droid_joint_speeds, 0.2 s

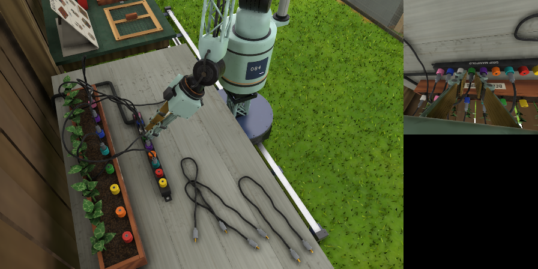R joints 44 38 120 -89 34 144, 446 -662 83, -17 -62 -77, 96 -26 0, 27. Torso joints 49. Camera 1154 -759 930, -57 24 -79, 40 92 0

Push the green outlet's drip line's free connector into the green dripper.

[-0.12, -0.24, 0.20, 0.19, 0.07, -0.26, 0.85, 0.000]
